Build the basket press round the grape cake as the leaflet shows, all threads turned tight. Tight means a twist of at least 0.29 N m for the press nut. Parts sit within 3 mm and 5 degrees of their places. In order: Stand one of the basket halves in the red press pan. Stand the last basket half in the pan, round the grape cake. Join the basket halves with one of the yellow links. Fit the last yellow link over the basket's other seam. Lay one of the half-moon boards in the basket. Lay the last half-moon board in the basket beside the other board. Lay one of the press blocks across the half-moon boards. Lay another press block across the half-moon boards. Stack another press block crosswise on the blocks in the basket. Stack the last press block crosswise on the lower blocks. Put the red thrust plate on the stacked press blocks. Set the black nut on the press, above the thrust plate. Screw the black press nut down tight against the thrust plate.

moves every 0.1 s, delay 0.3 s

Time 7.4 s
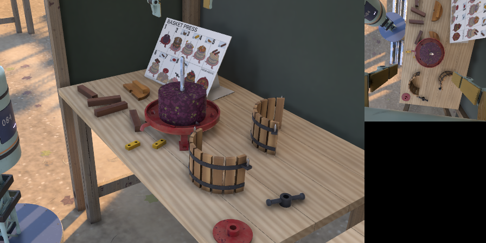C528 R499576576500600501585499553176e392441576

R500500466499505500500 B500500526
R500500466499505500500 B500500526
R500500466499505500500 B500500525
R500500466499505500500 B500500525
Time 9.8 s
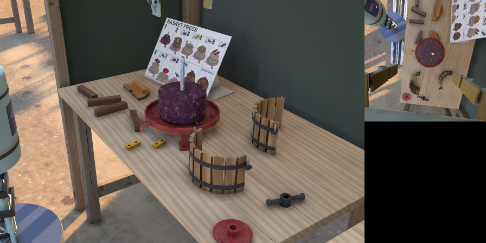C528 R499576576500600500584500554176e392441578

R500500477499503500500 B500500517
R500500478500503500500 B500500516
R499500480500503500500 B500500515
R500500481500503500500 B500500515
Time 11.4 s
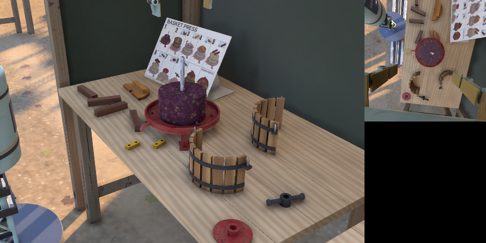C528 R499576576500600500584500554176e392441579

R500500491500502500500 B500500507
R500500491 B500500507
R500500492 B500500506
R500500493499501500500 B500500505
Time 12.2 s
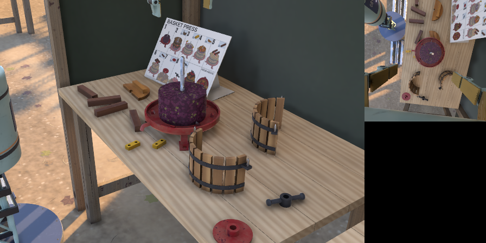C528 R499576576500600500584500554176e392441579

R500500498
hold
R500500498
hold
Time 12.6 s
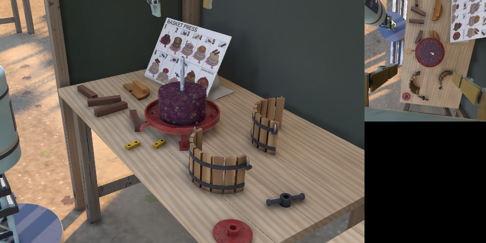C528 R499576577500600500584500554176e392441579

hold
hold
R508505501500498500460
R516511501500496500460
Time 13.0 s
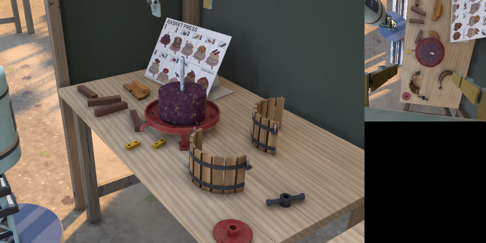C528 R499576576500600500584500554176e392441579

R523517501500490500460
R524518501500485500460
R523516501500482499460
R523516502500480499460
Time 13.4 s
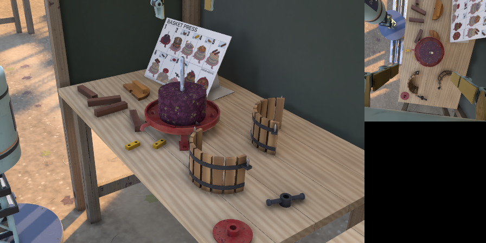C528 R503579576500600500582500557158e398445579

R522516501500480499460
R522517501500480499460
R522517501500480499460
R522516502500480498460
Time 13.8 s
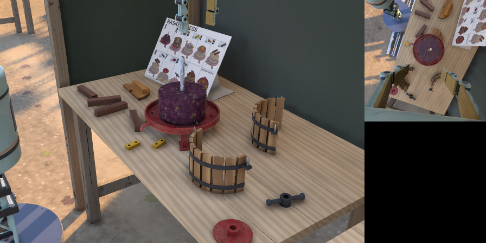C528 R513586577499600500563500577100e408451579

R522517502500480498465
R521518501500480499500
R521517501500480499500
R522518501500480499500
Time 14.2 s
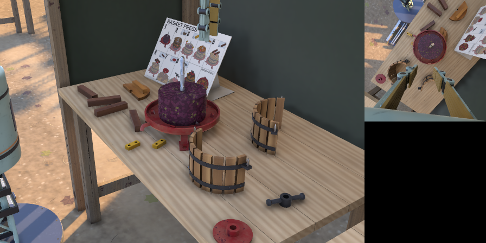C528 R522593577499600500538500592042e417458579

R521518501500480499500
R521518501500480498500
R520518501500480498500
R520518502500480498500
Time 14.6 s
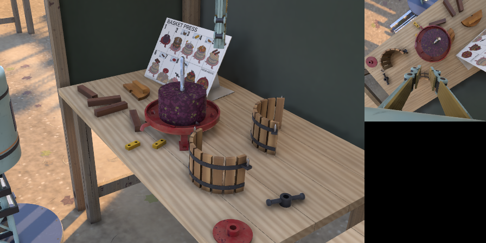C528 R531600578499600500510500600029e426466579

R520520502500480499500
R520519501500480499500
R520519501500480499500
R519520501500480499500
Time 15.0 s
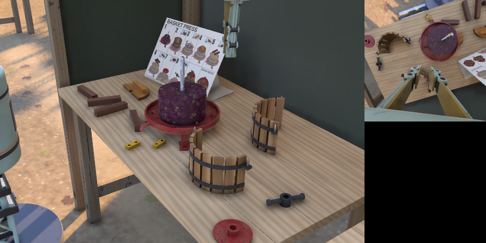C528 R539608578499600500480500598029e434474579

R518521501500480499500
R518521501500480498500
R518521501500480498500
R517522502500481499500
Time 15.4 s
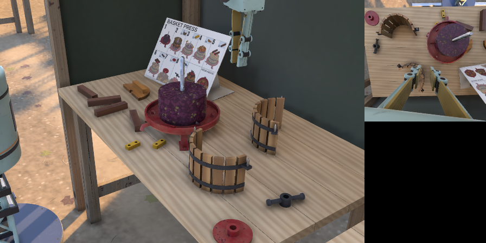C528 R547616578499600500453499588029e442483580

R516523501500480499500
R515523501500480499500
R514523501500480498500
R513525501500480499500
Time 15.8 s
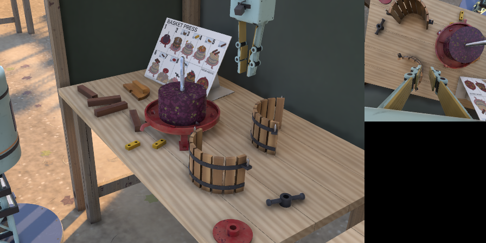C528 R554625579499600500430499571029e449492580

R511525501500481499500
R510525501500482499500
R507525501500486498500
R505524500500490499500
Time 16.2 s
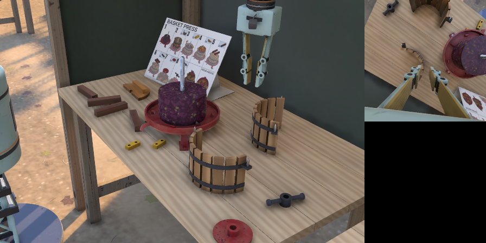C528 R560635579499600500412499547029e455501580

R502518500500495499500
R502512500
hold
hold
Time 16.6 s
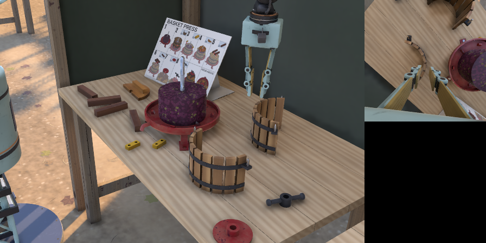C528 R563645579499600500405499530029e459507580

hold
R500500500
hold
R500504500
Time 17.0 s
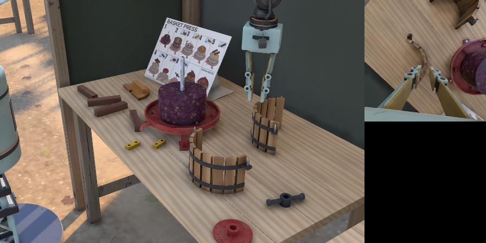C528 R563647579500600500405500530029e459507580

R500509500
R500517499
R500523499
R500523500
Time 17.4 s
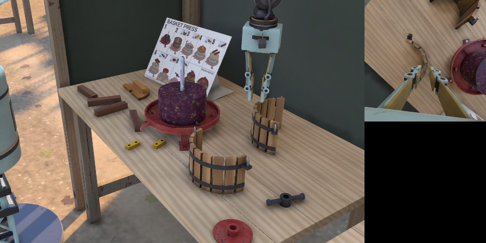C528 R563648579500600500405500530029e459508580

R500519500
R500510500
hold
hold
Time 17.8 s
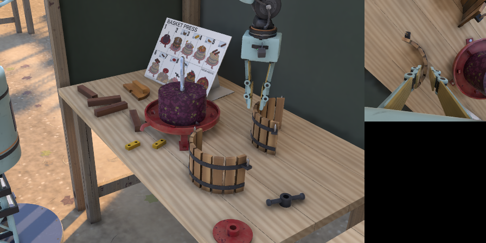C528 R563657579500600500405500530029e462513580

hold
R500501500500500500471
hold
hold
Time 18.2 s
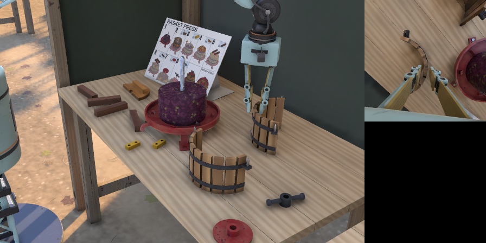C528 R563658579500600500405500530029e462513580

hold
hold
hold
R500498500
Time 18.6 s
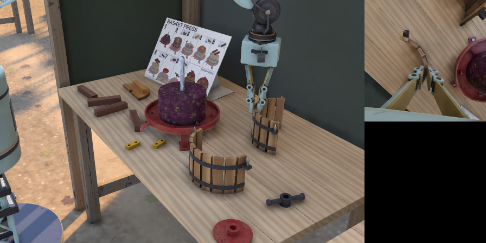C528 R563659579500600500405500530010e462513580

R499490500
R499480501
R497468502500504499500
R496461503500510499500
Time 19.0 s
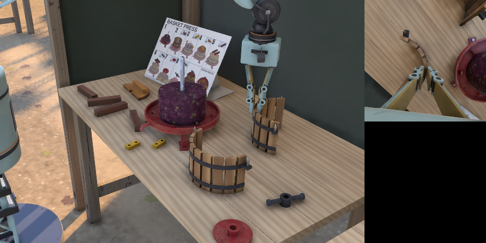C528 R563658579500600500405500530010e462513580

R493461505500515500500
R492463506500518500500
R490467507500519501500
R489466507500520500500
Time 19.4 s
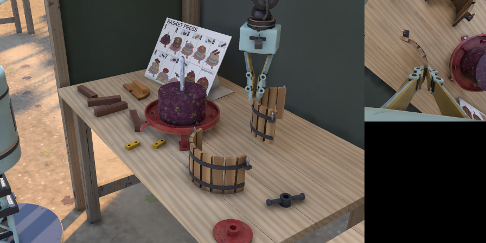C528 R561644580501600500409501542010e456503581

R489468508500520500500
R487468508500520500500
R488468508500519501500
R487469508501520501500
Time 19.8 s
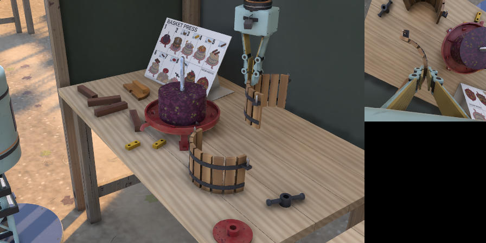C528 R557630583501600500425501566010e450494583

R487469509501520500500
R486469510500520500500
R485468510500519500500
R486470510500519501500
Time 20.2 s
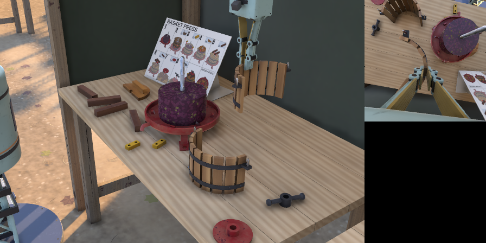C528 R551618587500600500447500585010e444484584

R485470510500519501500
R485470511500520501500
R484471510500520500500
R484470510500520500500
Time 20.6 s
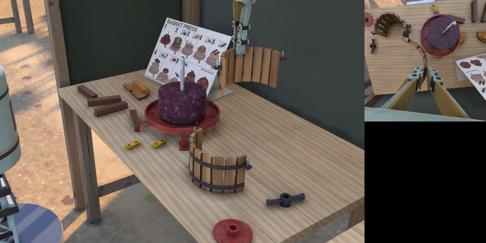C528 R545605591500600500474500596010e436476586

R483471511500519500500
R483472512500519501500
R482474513500519501500
R480476513500519501500
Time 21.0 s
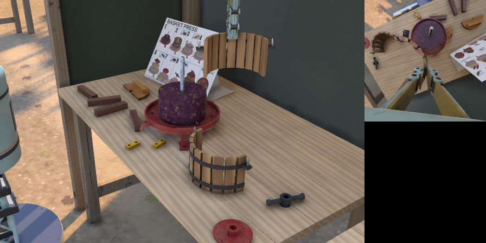C528 R539594595501600500503500600010e428467588

R479481514500519501500
R479487514500517501500
R481500513500516501500
R483511512499516501500
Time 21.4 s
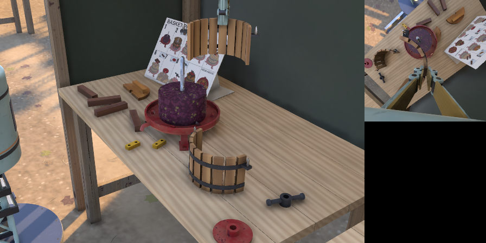C528 R531584601501600500531499595010e419460591

R487522509500517501500
R489527507500518501500
R492531505500519501500
R495532504500520500500
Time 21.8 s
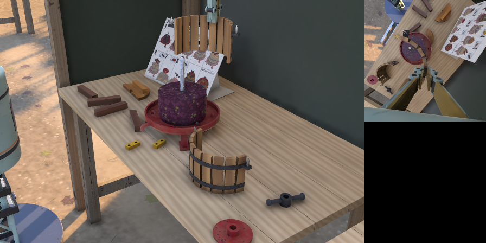C528 R524588606501600500553500585010e415457593

R497533502500519500500
R497532501500517500500
R498530501500513501500
R499526501499509501500
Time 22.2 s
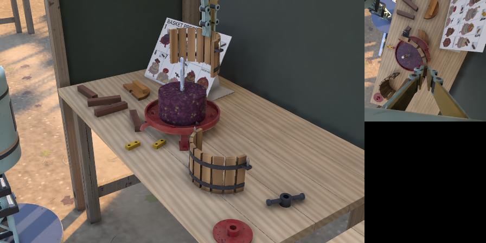C528 R521602608501600500575499566010e419460594

R500519500
R499512500500501500500
hold
hold
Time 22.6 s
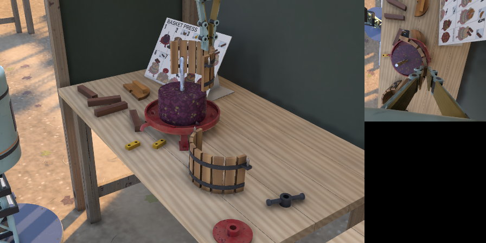C528 R521614608500600500584500555010e423464595

hold
R500499500
R500501500
R497507498
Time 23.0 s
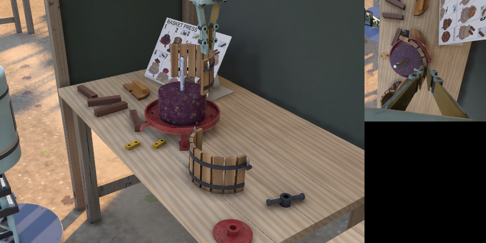C528 R521615608500600501584499555010e423464595

R495516497
R495528497500501501500
R498537498
R499542499
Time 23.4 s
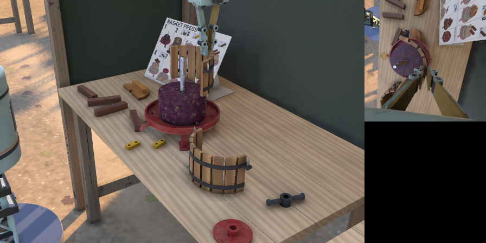C528 R520618607501600500584499555010e424465595

R499541500
R500533500
R501525500
R499517500
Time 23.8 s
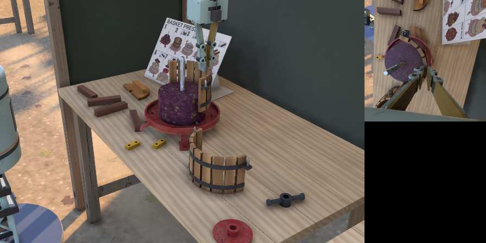C528 R519635607499600501584500554010e432472596

R499511500
R499505500
hold
hold
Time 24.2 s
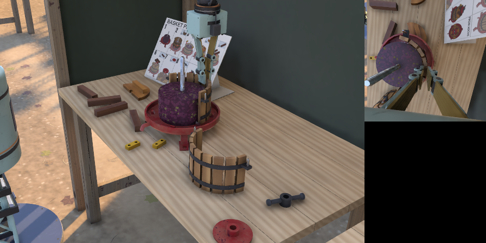C528 R519644607500600501584500554010e436476596

R500501500500500500512
hold
hold
hold
hold
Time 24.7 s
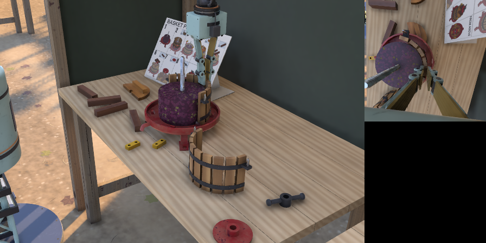C528 R519644607500600500584500554016e436476596

hold
R500495500
R500486500
R500477497500500500507
R499473492
R498475480
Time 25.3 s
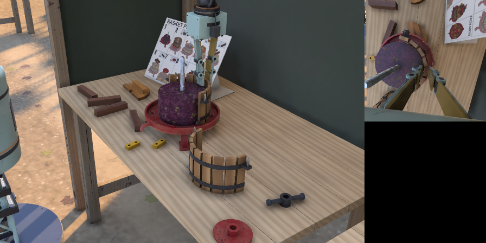C528 R519643607500600500584500554022e435475596

R497481464500499500500
R497489450
R496495443500499501500
R496499441500498501500
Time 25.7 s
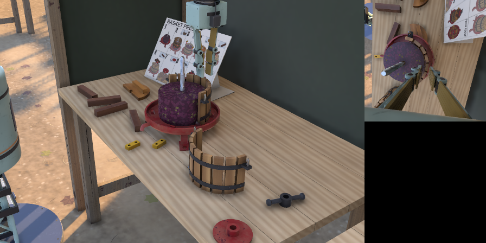C528 R519632602500600500584500554029e430469591

R496501441
R496502441499499500500
R496505441498499500500
R495506441498498500500
